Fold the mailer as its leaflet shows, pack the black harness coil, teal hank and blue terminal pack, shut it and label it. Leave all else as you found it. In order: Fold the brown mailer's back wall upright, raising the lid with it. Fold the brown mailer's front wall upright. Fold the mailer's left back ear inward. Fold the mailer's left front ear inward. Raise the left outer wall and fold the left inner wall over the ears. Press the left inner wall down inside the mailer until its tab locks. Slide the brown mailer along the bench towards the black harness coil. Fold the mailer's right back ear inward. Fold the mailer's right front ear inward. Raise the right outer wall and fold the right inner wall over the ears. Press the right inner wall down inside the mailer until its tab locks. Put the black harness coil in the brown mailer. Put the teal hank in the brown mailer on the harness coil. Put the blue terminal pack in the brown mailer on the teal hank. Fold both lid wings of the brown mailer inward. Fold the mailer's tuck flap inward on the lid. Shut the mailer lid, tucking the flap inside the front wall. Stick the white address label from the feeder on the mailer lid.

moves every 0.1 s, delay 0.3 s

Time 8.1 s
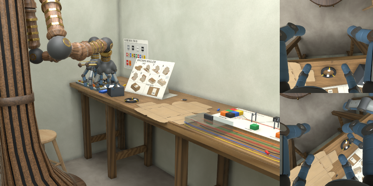C513 R446599731491589544560469574110t500435679i564500679m500564679r436500679e410532605 L427609770500600500403500526139t500579679i579500679m500421679r421500679e325560779

B508488500
B514480500
B519473500
B524466500
B528460500
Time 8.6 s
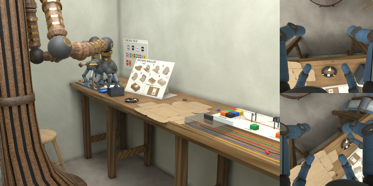C513 R449599729492589544560469574110t500435679i564500679m500564679r436500679e415532603 L430609769501600500404501526139t500579679i579500679m500421679r421500679e330560777

B532456500
B534452500
B536449500
B538446501
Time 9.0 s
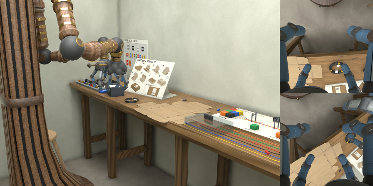C513 R468599721492589544560469574110t500435679i564500679m500564679r436500679e435532594 L448609760500600500404500526139t500579679i579500679m500421679r421500679e350560768

B539445501
B539445500
B538447500
B536449500
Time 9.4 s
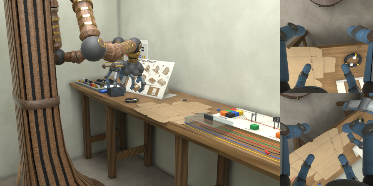C513 R494599710491589544560469574110t500435679i564500679m500564679r436500679e462532583 L475609749500600500403500526139t500579679i579500679m500421679r421500679e376560757

B534452500
B531456500
B528461500
B524466500
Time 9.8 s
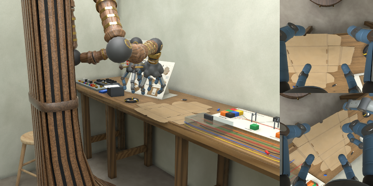C513 R524599697491589544560469574110t500435679i564500679m500564679r436500679e488532572 L504609737500600500403500526139t500579679i579500679m500421679r421500679e402560746

B519473500
B514480500
B509487500
hold
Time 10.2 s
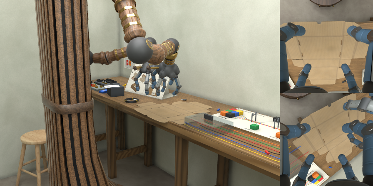C513 R542599690491589544560469574110t500435679i564500679m500564679r436500679e505532564 L522609729500600500403500526139t500579679i579500679m500421679r421500679e419560738

hold
hold
hold
hold
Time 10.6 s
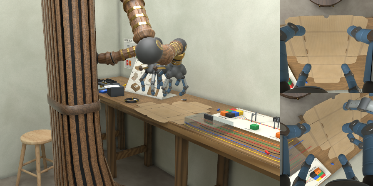C513 R545599688491589544560469574110t500435679i564500679m500564679r436500679e508532563 L525609728500600500403500526139t500579679i579500679m500421679r421500679e423560737

hold
hold
hold
hold
